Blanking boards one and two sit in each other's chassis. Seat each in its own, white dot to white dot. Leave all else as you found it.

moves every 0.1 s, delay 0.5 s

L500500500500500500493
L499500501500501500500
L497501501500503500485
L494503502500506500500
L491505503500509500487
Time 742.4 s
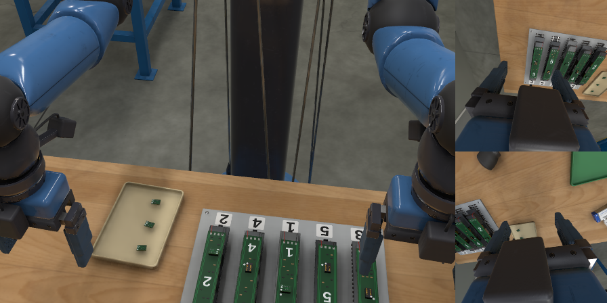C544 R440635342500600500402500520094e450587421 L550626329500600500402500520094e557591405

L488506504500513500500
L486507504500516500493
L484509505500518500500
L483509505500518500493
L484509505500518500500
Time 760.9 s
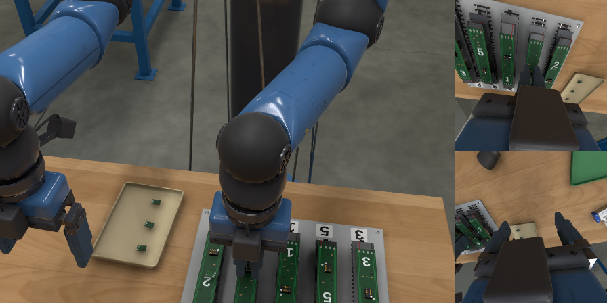C544 R439635342500600500402500520094e450587421 L505650345500600500403500523009e542594415

L505500498500518500500
L505500498500518500500
L504500498500519500500
L504500498500519500500
L505500499500518500500
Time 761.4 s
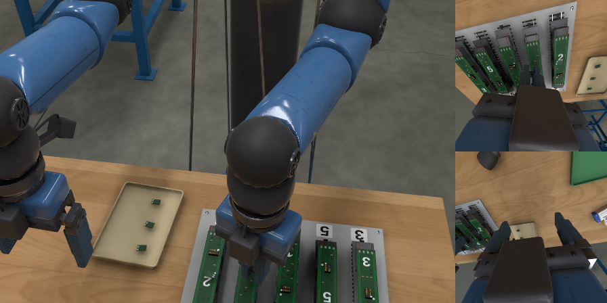C544 R439635342500600500402500520094e450587421 L507650343500600500417500556009e543594415

L505501499500518500500
L505501499500518500500
L506500499500518500500
L506501499500519500500
L505501499500519500500
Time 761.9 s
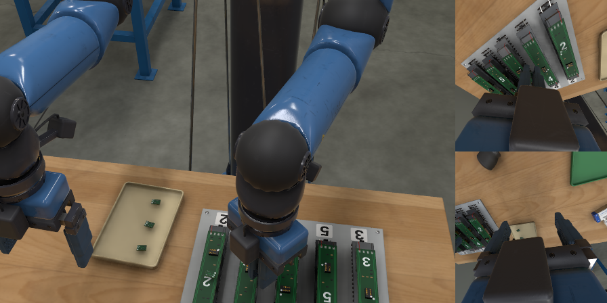C544 R439635342500600500402500520094e450587421 L510650342500600501442500582009e544594414

L505502499500518500500
L506502499500518500500
L506503500500518500500
L504503500500515500500
L503503500500512500500
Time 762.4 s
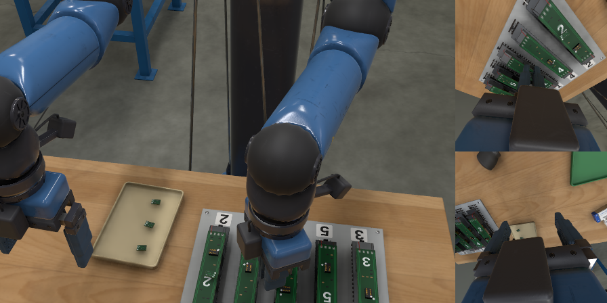C544 R439635342500600500402500520094e450587421 L513650341500600501475499597009e545594414

L502502500500509500500
L501502501500505500500
L500501501500502500500
hold
hold
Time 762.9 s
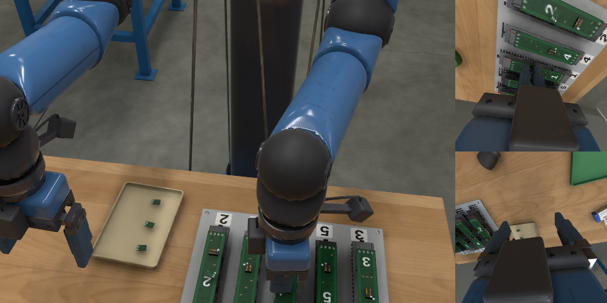C544 R439635342500600500402500520094e450587421 L515652341500600501505499600009e546595415

hold
hold
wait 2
L500501500500501500507
L500503500
L500503500499500501500
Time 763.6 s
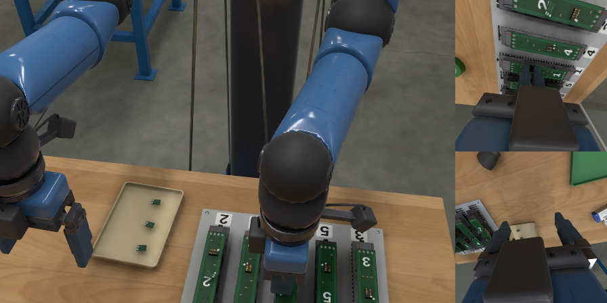C544 R439635342500600500402500520094e450587421 L516653341500600501514499599009e546595415

L500502500
L500501501500500500500
L500501501
L500501500
L500501500
L500501500
L500502500
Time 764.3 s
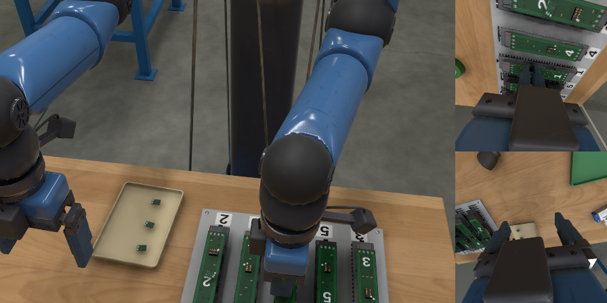C544 R439635342500600500402500520094e450587421 L516654341500600500515500599010e546595415

hold
hold
L500500500500500500510
hold
hold
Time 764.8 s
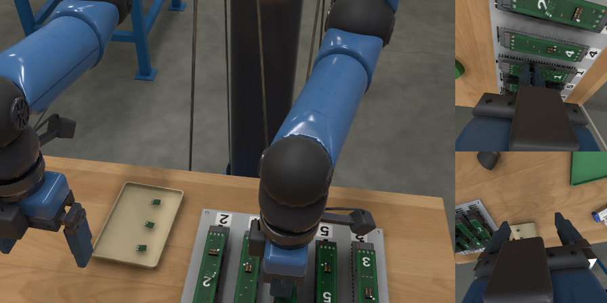C544 R439635342500600500402500520094e450587421 L516655341500600500515500599010e546595415

hold
hold
hold
hold
hold
L500497501
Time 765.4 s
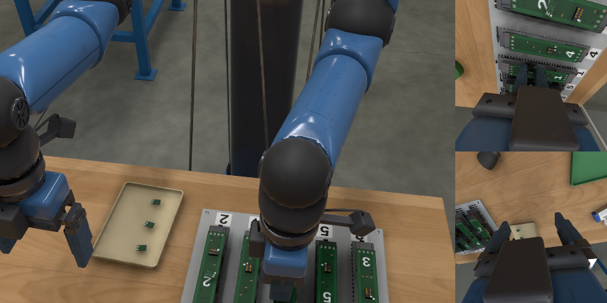C544 R439635342500600500402500520094e450587421 L516655341500600500515500599020e546595415

L500495501
L500496500
L500498500
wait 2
L500500501500500500481
hold
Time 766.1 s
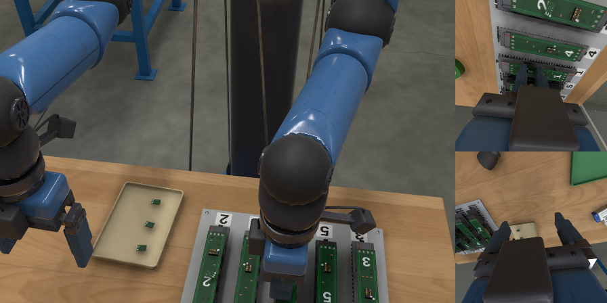C544 R439635342500600500402500520094e450587421 L516654341500600500515500599020e546595415

hold
hold
hold
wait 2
L500501500
L500503500
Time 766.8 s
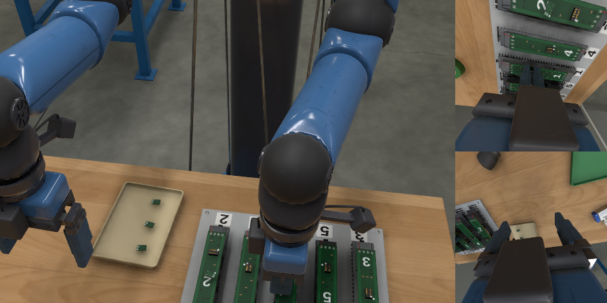C544 R439635342500600500402500520094e450587421 L516654341500600500515500599000e546595415

L500504500
L501506500
L501509500
L501513500500500500500
hold
hold
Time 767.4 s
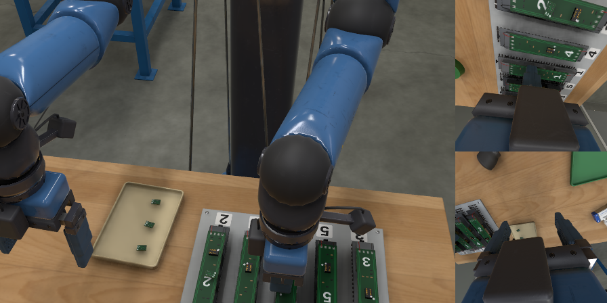C544 R439635342500600500402500520094e450587421 L516654341500600500515500599000e546595415

L501508500
L501504500
R500500498 L501500500
L501497500
L500496500
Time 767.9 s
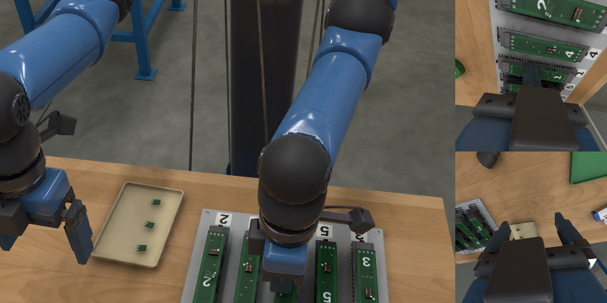C544 R439635343500600500402500520094e450587421 L516655341500600499515501599000e546595415

hold
hold
hold
L500500500500500500519
hold
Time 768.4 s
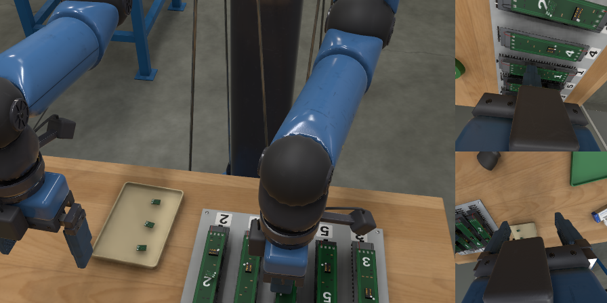C544 R439635342500600500402500520094e450587421 L516654341500600500515500599000e546595415

hold
hold
hold
hold
hold
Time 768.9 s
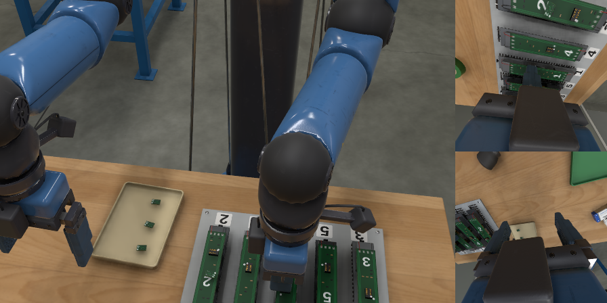C544 R439635342500600500402500520094e450587421 L516654341500600500515500599000e546595415

L500502500
L500504500
L500504500
L500503500
hold
hold
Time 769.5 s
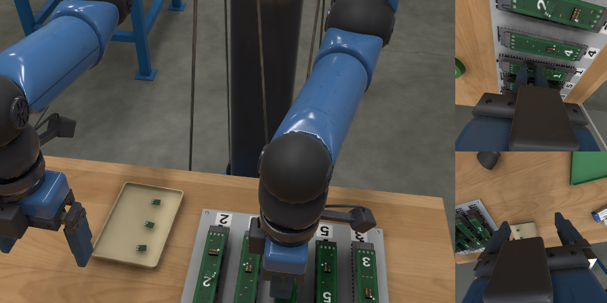C544 R439635343500600500402500520094e449587421 L516654341500600500515500599019e546595415

L500500500500500500490
hold
hold
hold
hold
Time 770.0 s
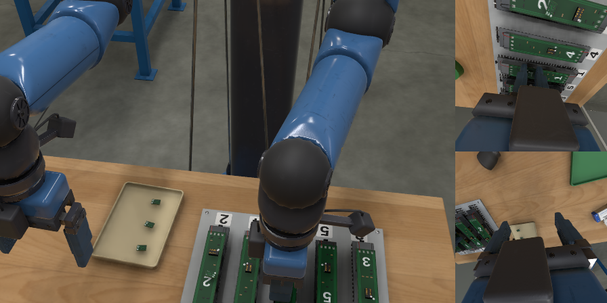C544 R439635342500600500402500520094e450587421 L516655341500600500515500599019e546595415

L500499500500500501497
hold
hold
hold
hold
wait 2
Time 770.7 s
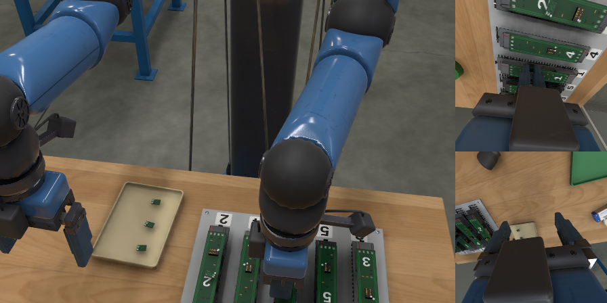C544 R439635342500600500402500520094e449587421 L516655341499600500515500599009e546595415

L500498500
hold
hold
L500497500
hold
hold
hold
L500497500499500499511
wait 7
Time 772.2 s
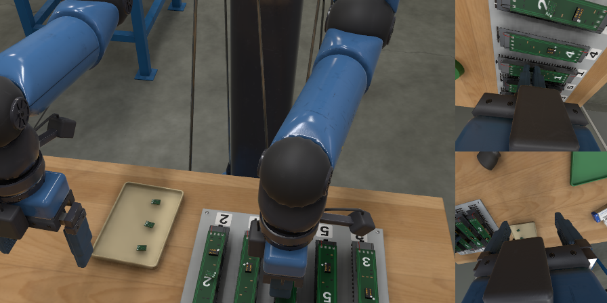C544 R439635342500600500402500520094e450587421 L516654341500600499515501599020e546595415

hold
hold
hold
L500500501
hold
hold
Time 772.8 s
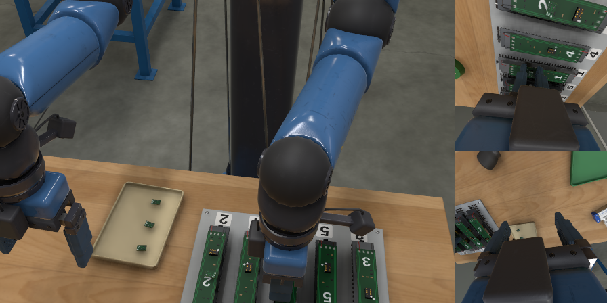C544 R439635342500600500402500520094e450587421 L516655341500600500515500599020e546595415

L501500500
hold
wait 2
L500500500500500501480
hold
hold
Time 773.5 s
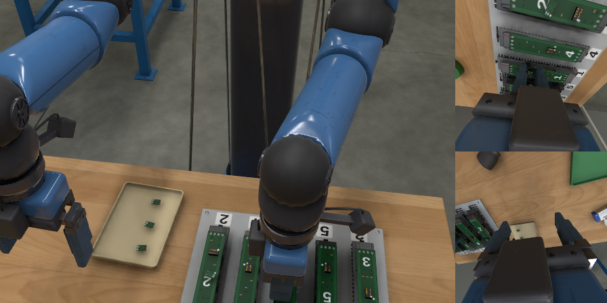C544 R439635342500600500402500520094e449587421 L516655341500600500515500599020e546595415

hold
hold
hold
hold
hold
L500497501
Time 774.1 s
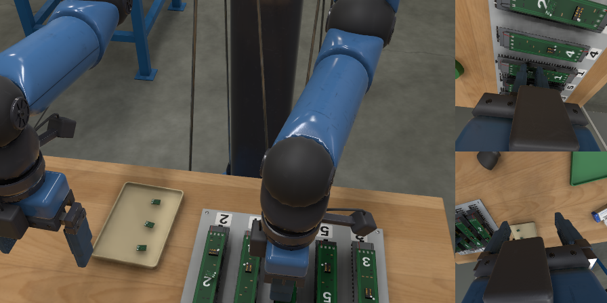C544 R439635342500600500402500520094e450587421 L516655341499600500515501599010e546595415

L500495501
L500494501
L500493500
hold
hold
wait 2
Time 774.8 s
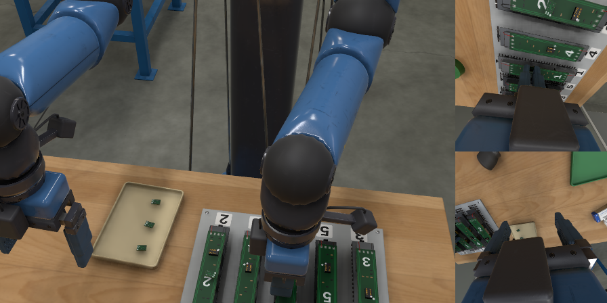C544 R439635342500600500402500520094e450587421 L516654341499600500515500599009e546595416

hold
L500502501501500500507
L500505500
L500504500501500500500
L500502500
L501501500
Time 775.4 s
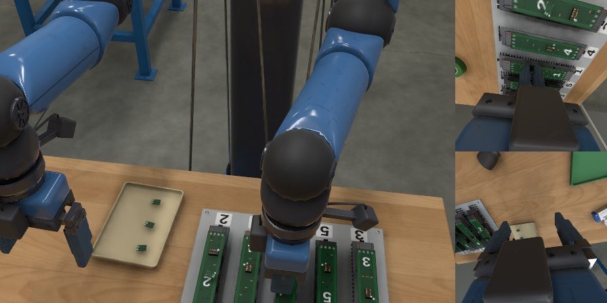C544 R439635342500600500402500520094e449587421 L516652341499600500515500599009e546595415

L501501500
L500501501
L500501501
L500502500
hold
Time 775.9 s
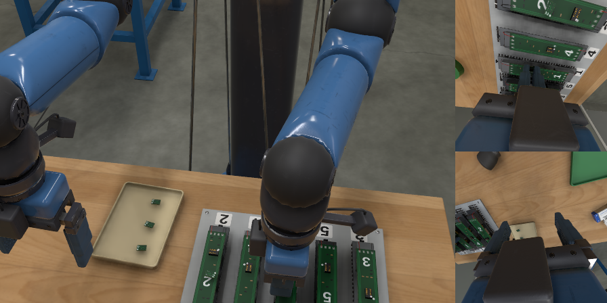C544 R439635342500600500402500520094e450587421 L516654341499600501515499599009e546595415

hold
L500500501
hold
hold
L500500500500500500510
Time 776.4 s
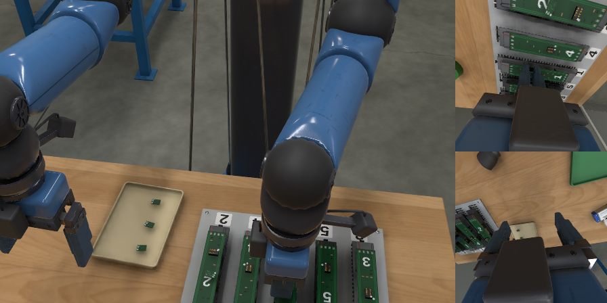C544 R439635342500600500402500520094e449587421 L516655341499600501515499599010e546595414

hold
hold
hold
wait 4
L500497501
L500495501499500499500
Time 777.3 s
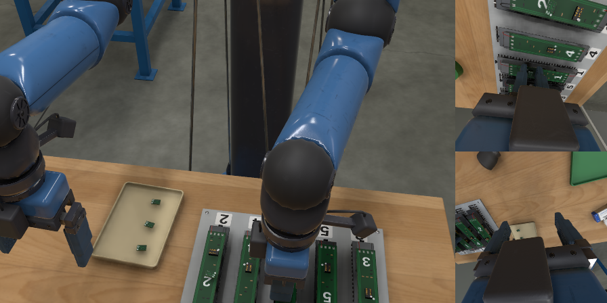C544 R439635342500600500402500520094e449587421 L516655341499600501515499599020e546595415

hold
L499498500
hold
L500499500500500500481
hold
hold
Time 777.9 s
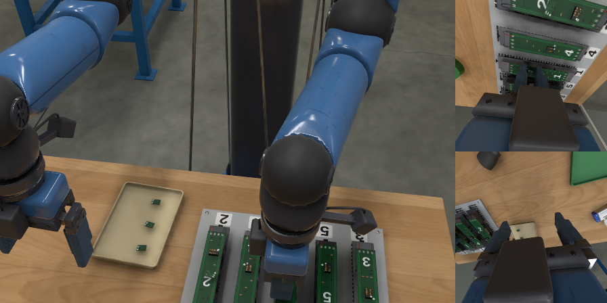C544 R439635342500600500402500520094e449587421 L516654341500600500515500599020e546595415

hold
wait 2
L500501500
L500502500
L500503500
L500505501
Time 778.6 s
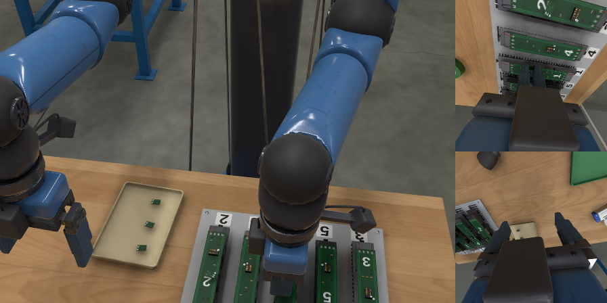C544 R439635342500600500402500520094e450587421 L516654341500600500515500599000e546595415

L500508501
L500512501500500500500
L500514501
L500514501
L501511501
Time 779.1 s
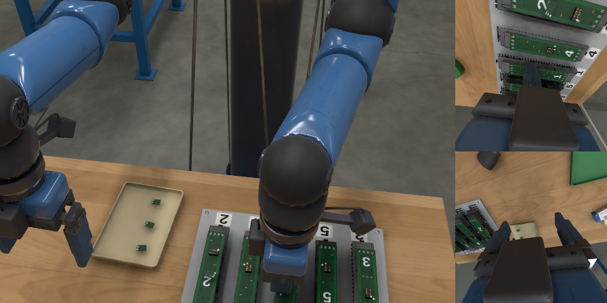C544 R439635343500600500402500520094e450587421 L516654341500600500515500599000e546595415

L501507501
R500501497 L500502501
L500498501
L500497501
L500497501
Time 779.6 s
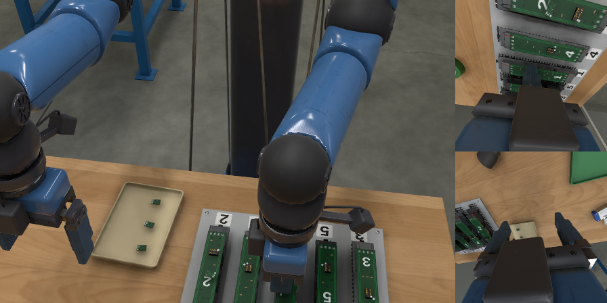C544 R440635343500600500402500520094e450587421 L516655341500600499514501599000e546595415

hold
hold
hold
hold
hold
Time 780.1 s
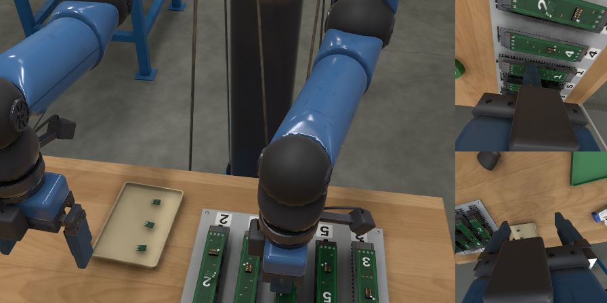C544 R440635342500600500402500520094e450587421 L516654341500600500515500599000e546595415

L500500499
hold
hold
hold
L500500500500500500519
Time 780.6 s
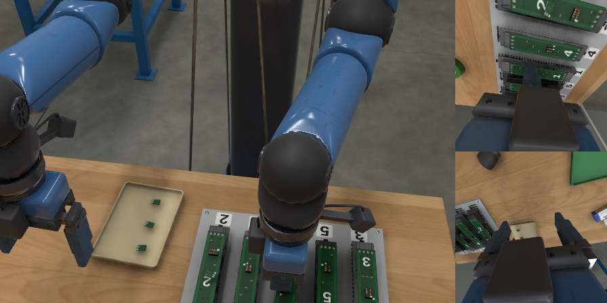C544 R440635342500600500402500520094e450587421 L516654341500600500515500599000e546595415

hold
hold
hold
hold
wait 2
L501502501
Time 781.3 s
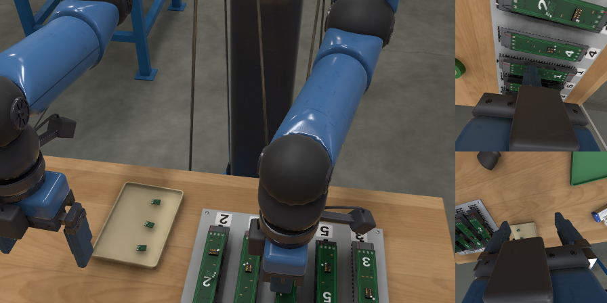C544 R440635342500600500402500520094e450587421 L516654341500600500515500599003e546595415

L501504501
L500504500
L500502500
L500501500
L500500500500500500490
hold
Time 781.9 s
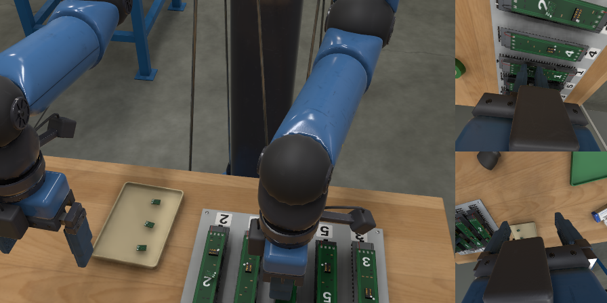C544 R440635342500600500402500520094e450587421 L516654341500600500515500599019e546595415

hold
hold
hold
L500500500
L500500500500500500497
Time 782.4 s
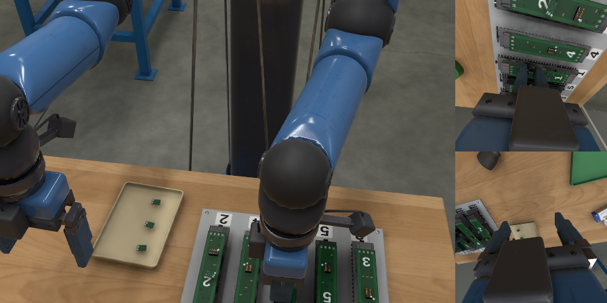C544 R440635342500600500402500520094e450587421 L516655341500600500515500599019e546595415

hold
hold
hold
L500499500
hold
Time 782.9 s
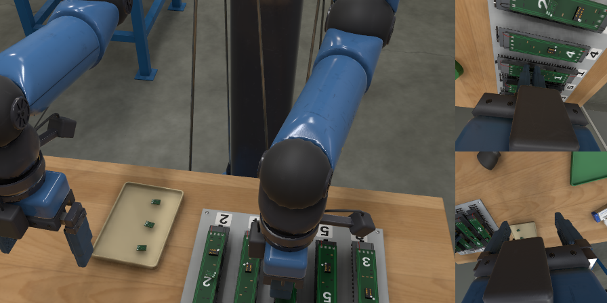C544 R440635342500600500402500520094e450587421 L516655341500600500515500599009e546595415

hold
L500498500
hold
hold
L500498500499500500511
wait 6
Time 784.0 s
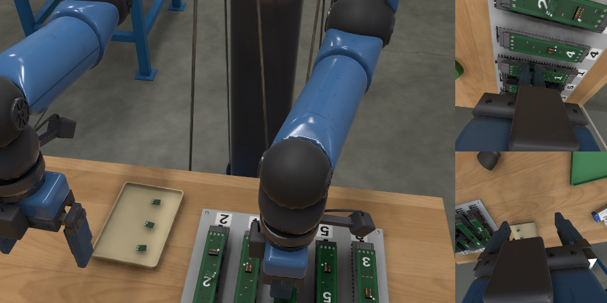C544 R440635342500600500402500520094e450587421 L516655341500600500515500599010e546595415

hold
hold
hold
L500500501
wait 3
L500494500
L498489501
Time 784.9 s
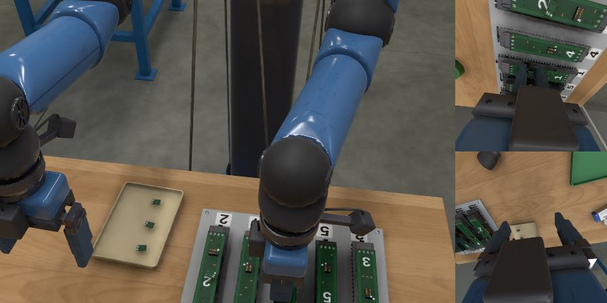C544 R440635342500600500402500520094e450587421 L516655341500600500515500599020e546595415

L488488504500503500500
L476489506500505500500
L463492509501507500500
L455497511501508500500
L456501510500507500500
L464504508500506500500
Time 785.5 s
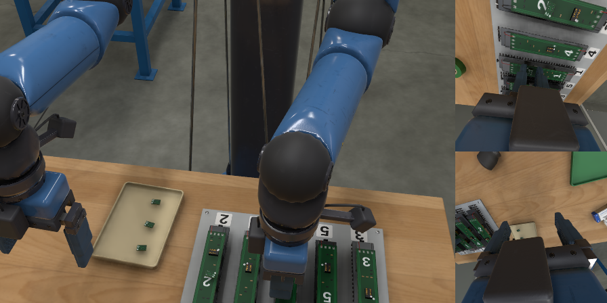C544 R440635342500600500402500520094e450587421 L515652341500600500515500599020e545595415

L477506505500505500500
L489507503
L497504502500501501500
hold
L500500500
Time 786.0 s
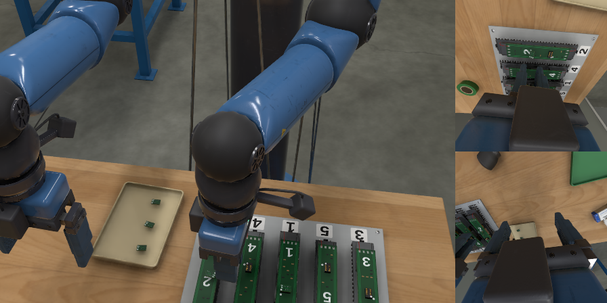C544 R439635342500600500402500520094e450587421 L494650346501600500528500596020e536592413

hold
hold
hold
hold
L500503500
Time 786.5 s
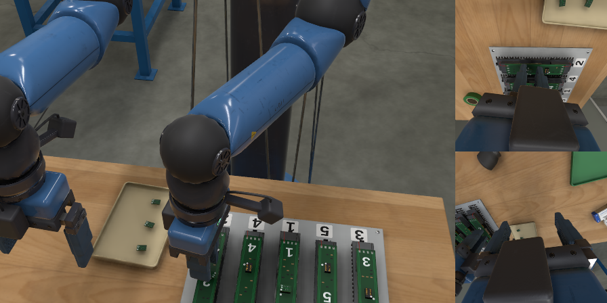C544 R440635342500600500402500520094e450587421 L489653348500600500532500595020e534591413

L500506500
L499505500499500500500
L499504500
L500503500
hold
